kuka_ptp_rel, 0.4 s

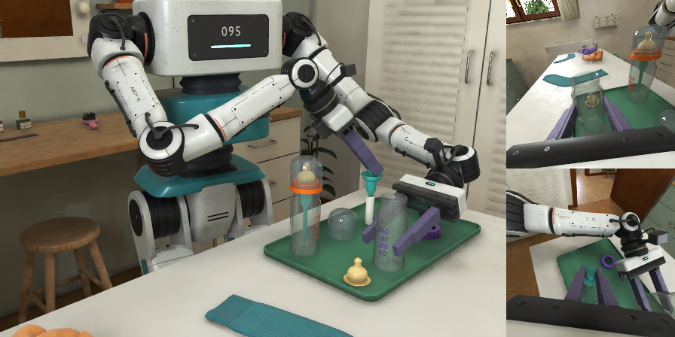R joints 50 0 -63 101 -137 79 12, 414 194 938, 24 59 -77, 93 -37 0, 24. L joints 41 22 -32 55 -76 72 -86, 581 65 861, 12 -92 -37, -99 -13 0, 57. Torso joints 374. Base. Camera 1174 -562 1248, -82 49 -29, 52 86 -1

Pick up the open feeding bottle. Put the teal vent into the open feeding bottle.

R: PTP_REL {A1 1.28, A2 -0.52, A3 0.83, A4 0.44, A5 0.94, A6 1.53, A7 0.57}
R: GRIP(14.0)
L: GRIP(48.8)
